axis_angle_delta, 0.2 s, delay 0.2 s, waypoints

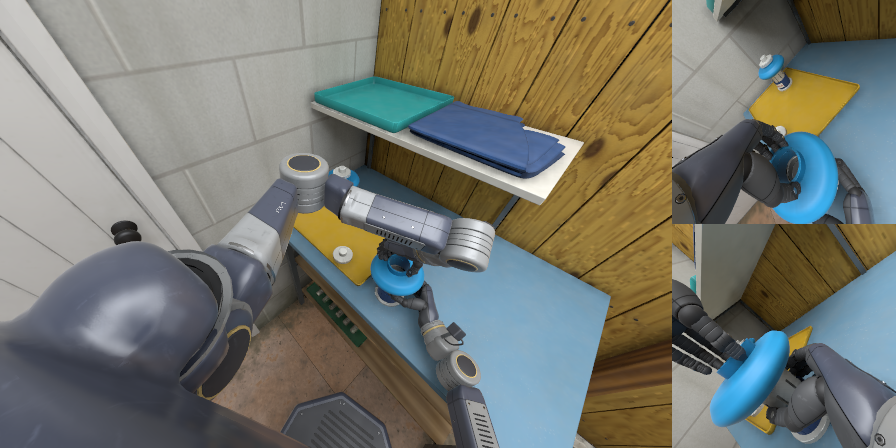R 465 73 72, 10 99 -9, 99 -10 1, 53, tips 15 12 124, 21 80 125, 3 81 125, -12 85 122, -28 80 109. L 468 77 163, 0 0 -100, -52 -85 0, 52, tips 15 -14 124, 21 -80 126, 4 -81 125, -13 -76 122, -28 -77 109. Base. Camera 102 43 646, 59 37 -72, 53 -85 0

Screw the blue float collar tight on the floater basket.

right position: -0.1 -0.1 -0.1; rotation: -0.06 0.91 -0.41 0.7; gripper: 3.8; thumb: 0.3 3.8 -1.0; index: 0.0 -1.9 -0.4; middle: 0.0 -1.1 -0.2; ring: 0.0 -0.6 -0.1; little: 0.0 -0.3 0.0
left position: 0.0 -0.2 0.0; rotation: 0.00 0.01 -1.00 20.8; gripper: 3.5; thumb: 0.4 -4.4 -1.4; index: -0.1 2.7 -0.6; middle: 0.1 1.7 -0.4; ring: 0.0 0.3 0.0; little: 0.0 0.2 0.0
base: 0.0 0.0 0.0
